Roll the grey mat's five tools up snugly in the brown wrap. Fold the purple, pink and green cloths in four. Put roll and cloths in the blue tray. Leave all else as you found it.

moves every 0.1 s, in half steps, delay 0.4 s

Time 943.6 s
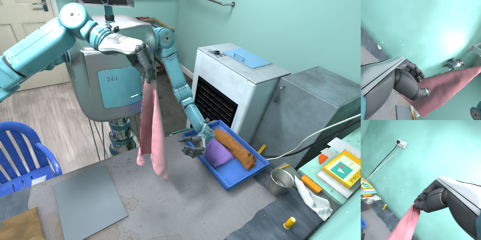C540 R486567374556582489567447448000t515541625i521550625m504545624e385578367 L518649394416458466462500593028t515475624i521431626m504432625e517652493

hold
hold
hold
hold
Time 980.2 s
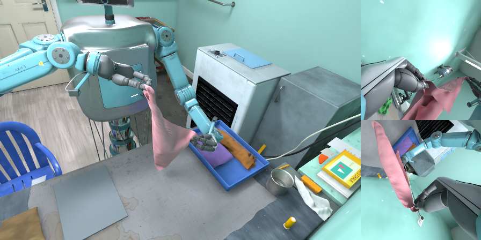C540 R483575375584506447548535580000t514542625i521550625m503546624e367586369 L526634386416454471459519589000t517460625i523450626m503455624e520646481

R505504491477502496500 L497508489
R505504491473502494500 L496510486501500498500
R506506490469500494500 L496512486
R506506490466500495500 L496514486502500497500
R505506487464502494500 L497514485
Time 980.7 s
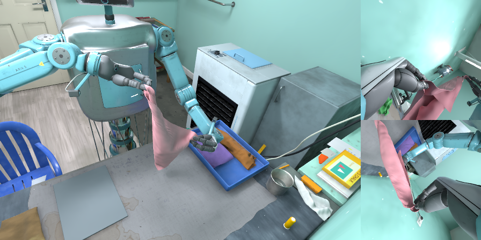C540 R484575374584503446549539578000t514542625i521550625m503546624e367586369 L526634386416455471459520589000t517460625i523450626m503455624e520646480

R507506488464504494500 L497512485502500497500
R505508487466504495500 L494514485502500497500
R504508489465502496500 L496514486502500497500
R504506489464504496500 L496514486502500497500
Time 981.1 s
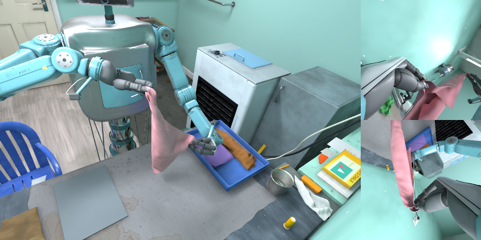C540 R485576372584488446551553568000t514542625i521550625m503546624e367588369 L525637383415456471459519589000t517460625i523450626m503455624e520644476

R504508489464504496500 L496512486503502495500
R504508489465504496500 L498512487501502494500
R504508489465504496500 L498510487500500496500
R503506490465506496500 L497510489502500497500
